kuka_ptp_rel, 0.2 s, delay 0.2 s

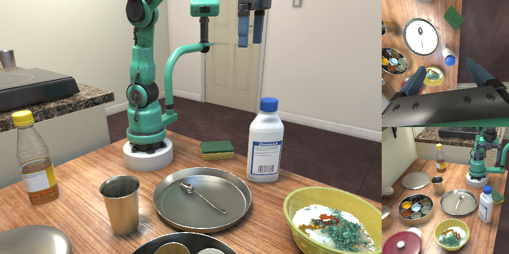R joints -11 6 53 0 90 11, 275 55 345, 0 0 -100, 0 100 0, 76. Camera 485 -524 396, -50 78 -39, 85 53 -2

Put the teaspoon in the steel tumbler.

PTP_REL {A1 3.65, A2 -3.27, A3 9.57, A4 0.60, A5 2.02, A6 -2.37}
GRIP(56.1)
